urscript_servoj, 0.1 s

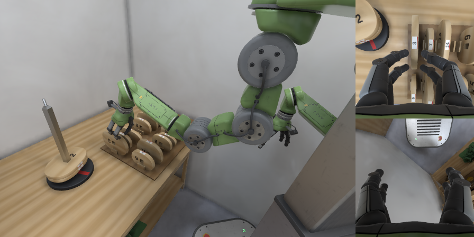R joints -17 -63 63 108 127 138 55, 261 -141 131, 0 0 -100, 0 100 0, 126, tips 18 -74 147, 18 74 147, -18 74 147, -18 -74 147. L joints 54 -7 49 72 40 -115 123, 381 593 151, 23 25 -94, 75 -66 0, 25, tips 18 20 147, 18 -20 147, -18 -20 146, -18 20 146. Torso joints 741. Base. Camera -273 480 637, 82 -20 -53, -19 -98 8
servoj([-0.2995, -1.0993, 1.1031, 1.8801, 2.2244, 2.4102, 0.9535]) # right
rq_move(0) # right
set_thumb([0.018, -0.074, 0.147]) # right
set_index([0.018, 0.074, 0.147]) # right
set_middle([-0.018, 0.074, 0.147]) # right
set_ring([-0.018, -0.074, 0.147]) # right
servoj([0.9381, -0.1267, 0.8497, 1.2641, 0.7026, -2.0109, 2.1554]) # left
rq_move(205) # left
set_thumb([0.018, 0.020, 0.147]) # left
set_index([0.018, -0.020, 0.147]) # left
set_middle([-0.018, -0.020, 0.146]) # left
set_ring([-0.018, 0.020, 0.146]) # left
set_torso([0.741])
set_base([0.000, 0.000, 0.0000])

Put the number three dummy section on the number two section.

servoj([0.9380, -0.1265, 0.8465, 1.2637, 0.6998, -2.0060, 2.1522]) # left
rq_move(204) # left
set_thumb([0.018, 0.021, 0.147]) # left
set_ring([-0.018, 0.021, 0.147]) # left
set_base([0.000, 0.000, 0.0001])
